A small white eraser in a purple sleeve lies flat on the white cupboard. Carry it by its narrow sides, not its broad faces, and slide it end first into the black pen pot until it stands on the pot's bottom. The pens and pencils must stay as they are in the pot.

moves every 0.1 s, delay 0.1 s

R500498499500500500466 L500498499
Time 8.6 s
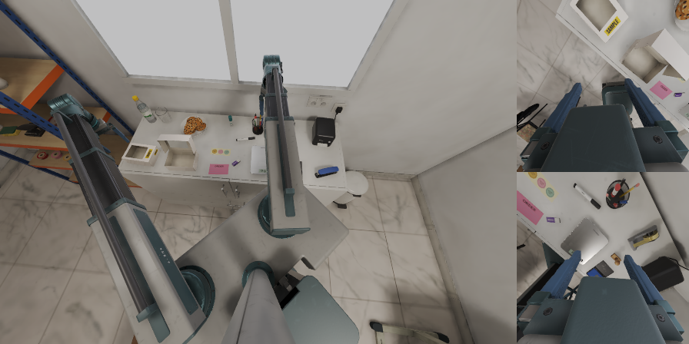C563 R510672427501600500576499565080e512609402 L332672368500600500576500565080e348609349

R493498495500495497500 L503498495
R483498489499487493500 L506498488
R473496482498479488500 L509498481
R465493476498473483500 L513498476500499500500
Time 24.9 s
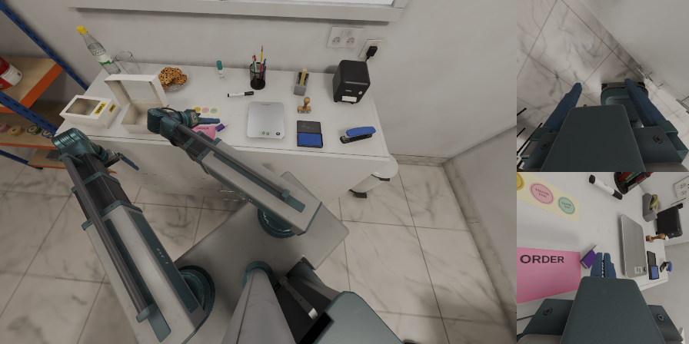C563 R454645385561558554572431492009e437609338 L355672331500600500573500568080e372609313

R501494498473474473530
R500495498472474473500
R500495498472474473500
R500495498472474473500
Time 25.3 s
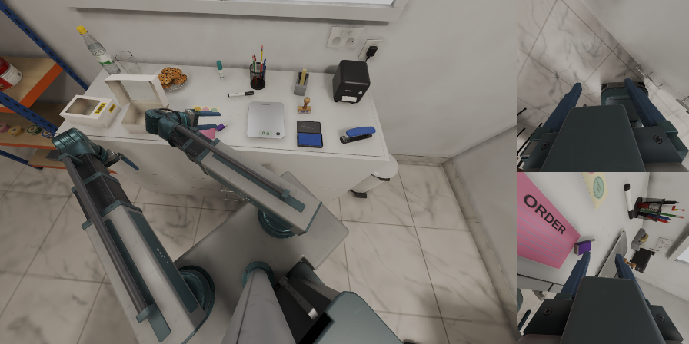C563 R454643384563555556531417547046e436609337 L355672331500600500573500568080e372609313

R499496498472475474500
R498496498471475474500
R498497498471475473500
R499497498472475474500
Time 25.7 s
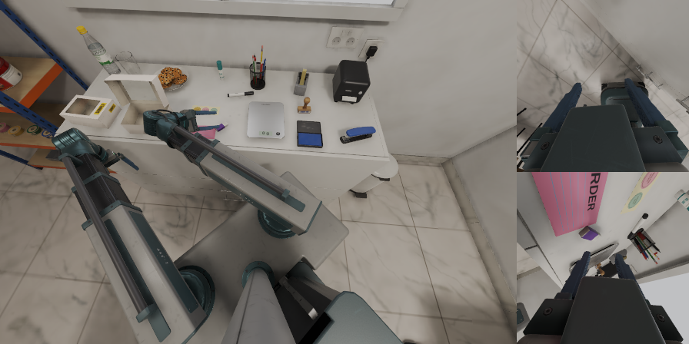C563 R453642384563553557476444579046e435609336 L355672331500600500573500568080e372609313

R499498499475478477500
R499498499479482481500
R499499498483486485500
R499499498487489489500
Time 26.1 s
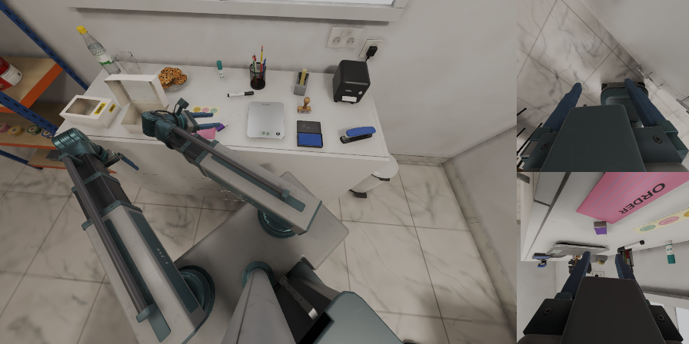C563 R452642383563552558439487578046e434609335 L355672331500600500573500568080e372609313

R500499499493494494500
R501498499498498498500
hold
hold
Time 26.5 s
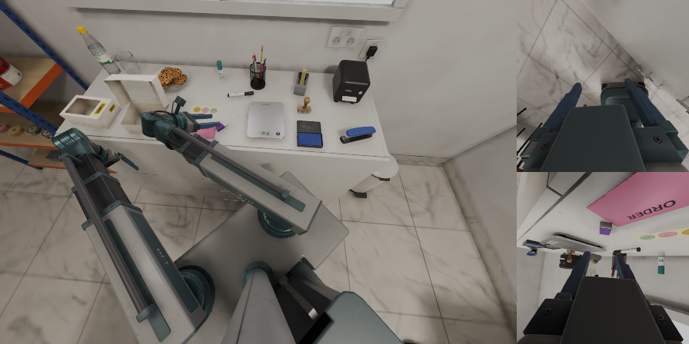C563 R452642383563552558433500574046e434609335 L355672331500600500573500568080e372609313

R500500500
R500504500e500505500 L501504499e500505500
R501512499e500513500 L501512499e500513500
R501518499e500519500 L500518500e500519500
R501518500e500519500 L500517500e500519500
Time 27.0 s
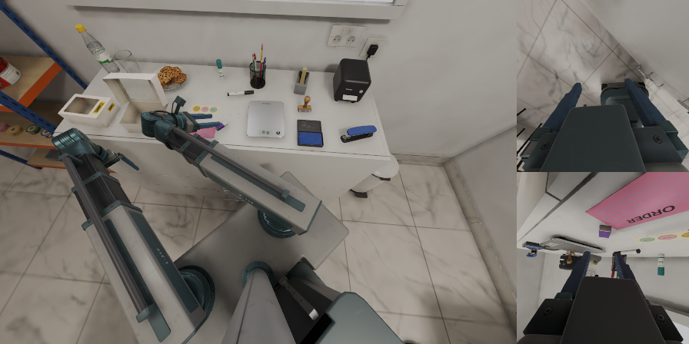C563 R452642383563552558433499574046e434609335 L355672331500600500573500568080e373609313

R501512500e500513500 L501512499e500513500
R501504499 L501504499
hold
hold
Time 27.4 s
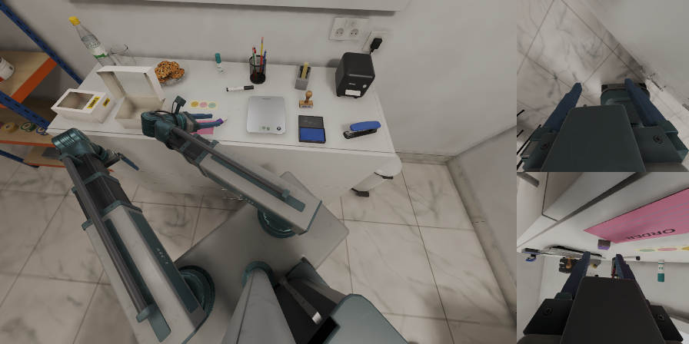C563 R452642383563552558433499574046e434609335 L355672331500600500573500568080e372609313

hold
R501502500499500502500
R501506500497500503500
R501509500496500504500
R501511500496500506490
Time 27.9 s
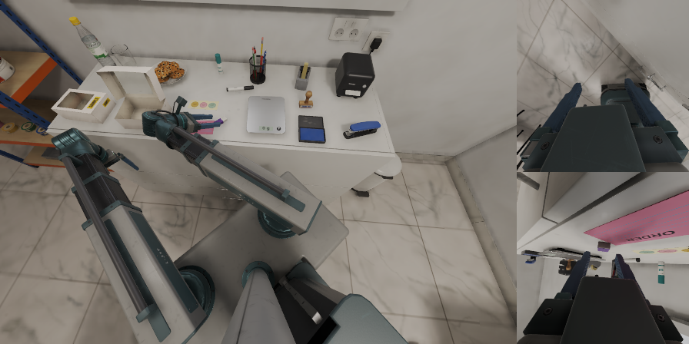C563 R452643383562554557433500574046e435609336 L355672331500600500573500568080e372609313

R501509500496500505500
R501506500497500503500
hold
R501500499
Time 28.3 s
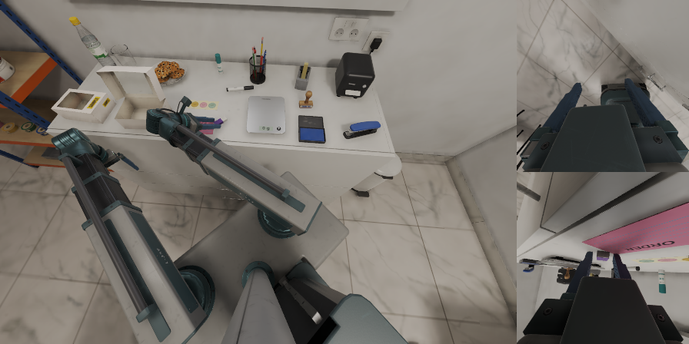C563 R452647384558561553433500574036e437609337 L355672331500600500573500568080e372609313

hold
R500500500500500501464
hold
hold
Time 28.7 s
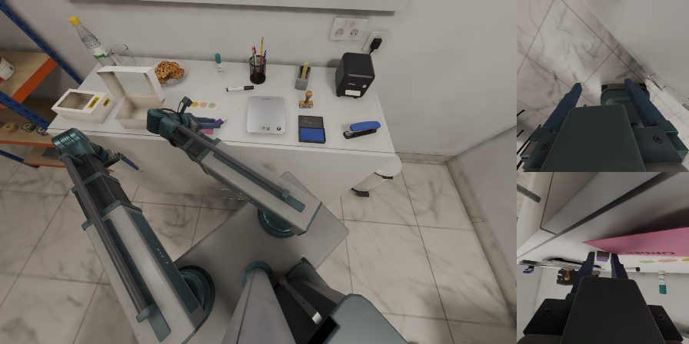C563 R452648384558562553433499574022e437609337 L355672331500600500573500568080e372609313

R501499499
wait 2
R501497499 L501496500
R501490499e500491501 L501490500e500491500
R501482499e500484501 L501482499e500484500
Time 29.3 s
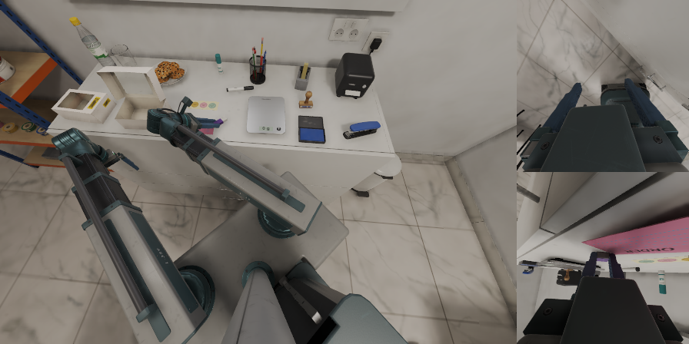C563 R452648384558562553433499574021e437609337 L355672331500600500573500568080e372609313

R501479499e500480500 L501479499e500480500
R501481499e500483500 L500481499e500483500
R501489500e500491501 L500489500e500491500
hold
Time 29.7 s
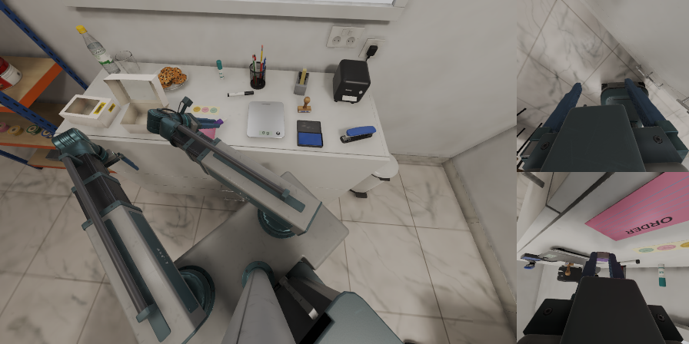C563 R452648383558562553433499574021e437609337 L355672331500600500573500568080e372609313

hold
hold
L501499499
R501499499500500500508
R501498500505505504500
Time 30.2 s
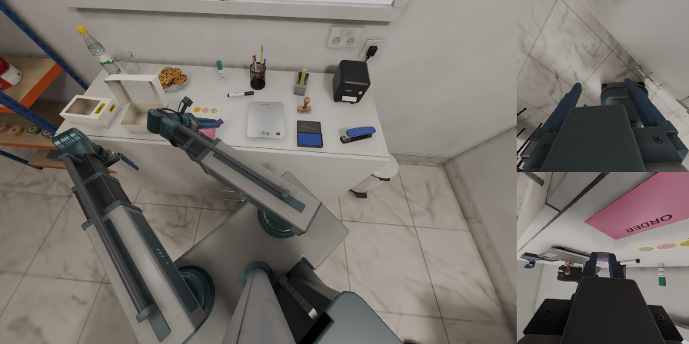C563 R452648384558562553433499574021e437609337 L355672331500600500573500568080e372609313

R502497501513513510500
R503496502521521516500
R504496502526526521500
R504495502529528523500
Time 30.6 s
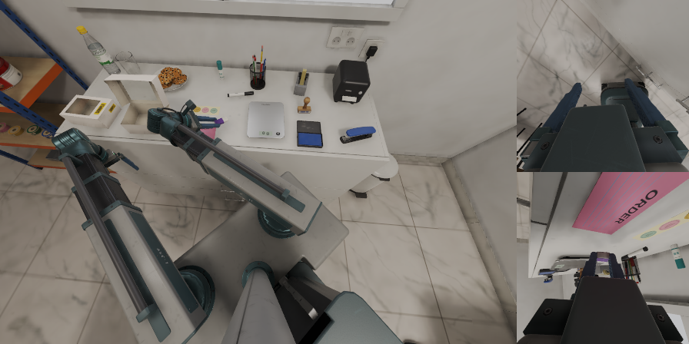C563 R453647384559561554455470584021e437609338 L355672331500600500573500568080e372609313

R504495503530529524500
R504495503531529524500
R504495503530528524500
R504496502530528525500
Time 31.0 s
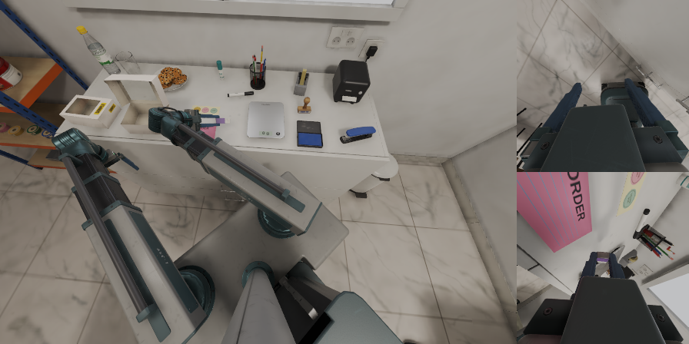C563 R454646386560558555509427568022e438609338 L355672331500600500573500568080e372609313

R504496502531528525500
R504496503531527525500
R505496503531527525500
R505496502531527525500
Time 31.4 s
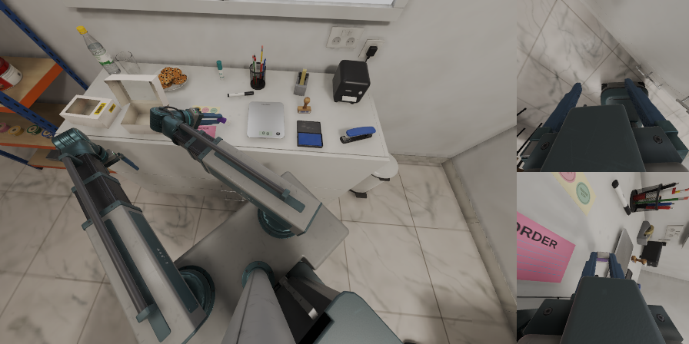C563 R456644387560556556559421516022e439609339 L355672331500600500573500568080e372609313

R505496502531527526500
R505497503531527526500
R505497503530527526500
R505498503527524523500
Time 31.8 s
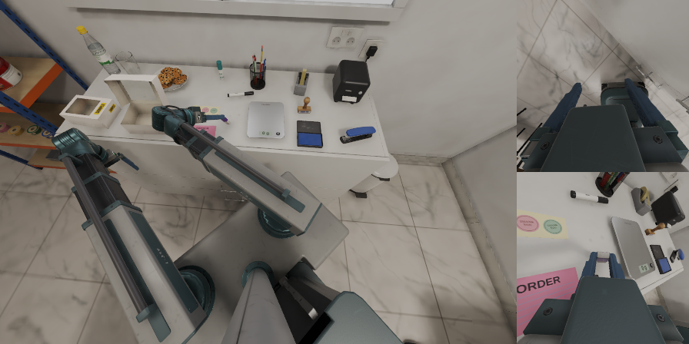C563 R458643389562555557579456457022e440609339 L355672331500600500573500568080e372609313

R505499502523520520500
R505500501517515516500
R504501501511511511500
R503501501506506506500
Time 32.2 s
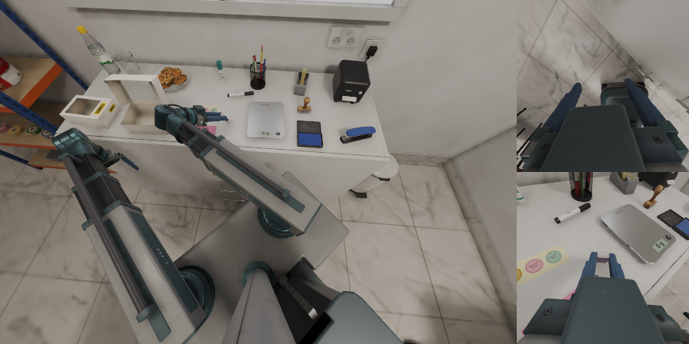C563 R460643390562555556570495428022e441609341 L355672331500600500573500568080e372609313

R502500500502502503500
hold
hold
R495501495499500501500
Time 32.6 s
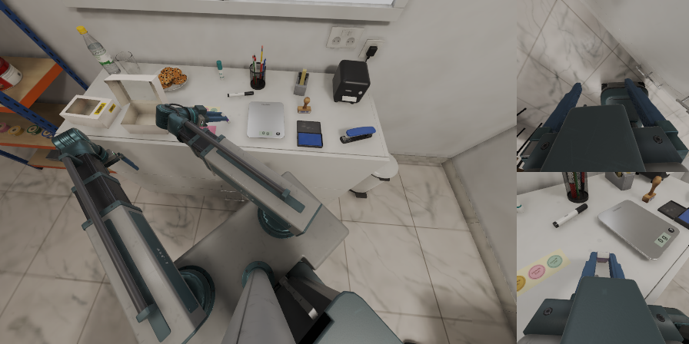C563 R460644390561556556567500426022e442609341 L355672331500600500573500568080e372609313

R490504491498500502500
R488505489498500503500
R488506488497500503500
R488507488497500503500
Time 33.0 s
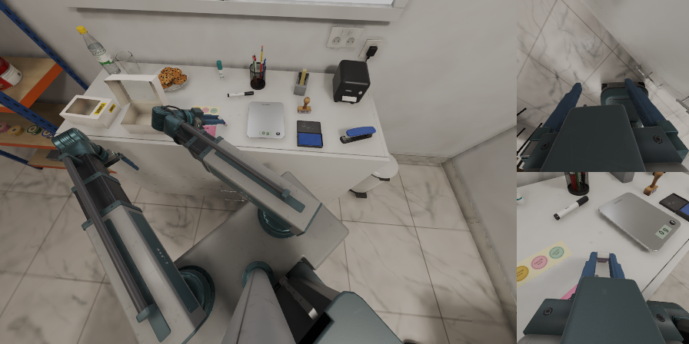C563 R456646387560559555567501426022e440609339 L355672331500600500573500568080e372609313

R488507488497500504500
R491505490497500503500
R494504493
hold
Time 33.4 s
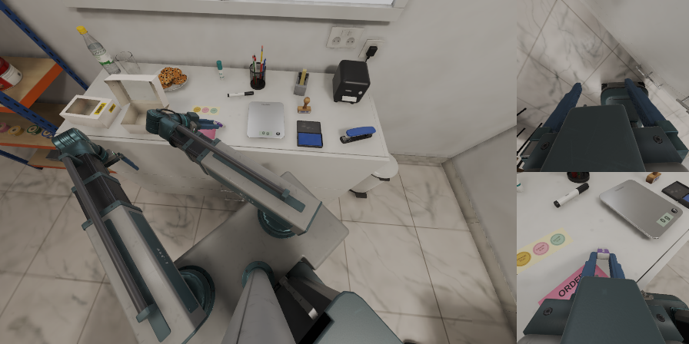C563 R451649382557563552567500426022e437609337 L355672331500600500573500568080e372609313

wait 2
R501499499 L501498500
R501495499e500496500 L501495500e500496500
R501490499e500491501 L501490499e500491500
R501485499e500486501 L500484499e500486500
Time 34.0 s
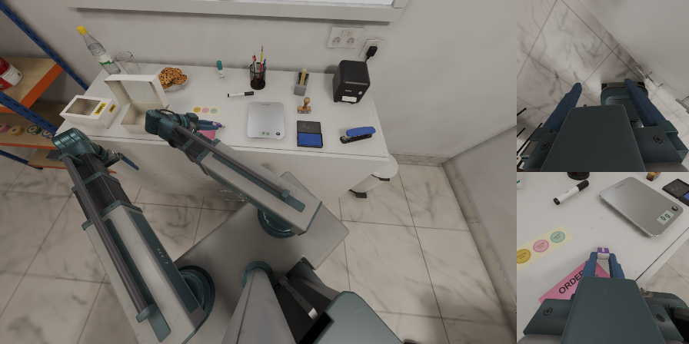C563 R451649382557564552567500426022e436609337 L355672331500600500573500568080e373609313

R501481500e500482501 L500480499e500482500
R501477500e499480500 L501476499e500480500
R501473499e498478499 L501473499e500478500
R500471499e498478499 L501471500e500478500
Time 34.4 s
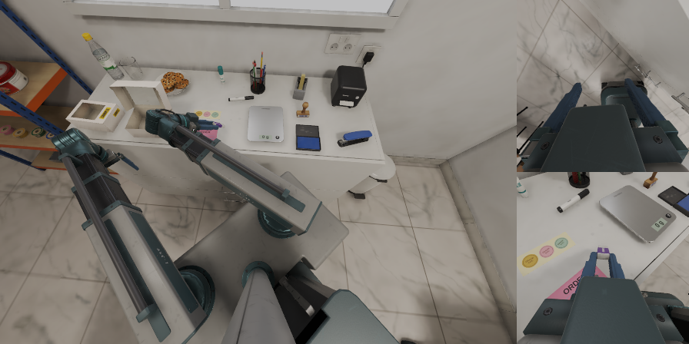C563 R451649382557564552567500426022e436609337 L355672331500600500573500568080e372609313

R500473499e498478500 L501471500e500478500
R501473499e499478500 L501470499e500478500
R501474499e500479500 L501471499e500479500
R501474500e499479500 L500470499e500479500
